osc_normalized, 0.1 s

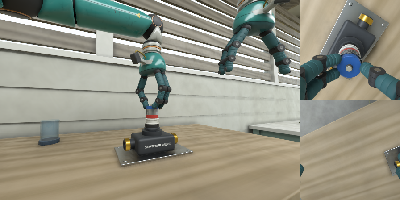R 458 -268 1074, 0 0 -100, 0 100 0, 126, tips 0 -75 146, 12 74 147, -12 74 147. L 541 -22 988, -1 0 -100, 67 74 0, 26, tips 0 22 145, 12 -20 146, -12 -21 146. Base. Camera 183 -3 981, 100 -4 5, -4 -100 0

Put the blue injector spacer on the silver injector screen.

[0.000, 0.000, 0.000, 0.000, 0.000, 0.000, -1.00, 0.000, 0.000, 0.000, 0.000, 0.000, 0.000, 0.000, 0.000, 0.000, 0.000, 0.000, 0.000, 0.000, 0.000, 0.000, 0.53, 0.000, 0.010, 0.003, 0.000, -0.008, 0.001, 0.000, -0.008, 0.002, 0.000, 0.000, 0.000]
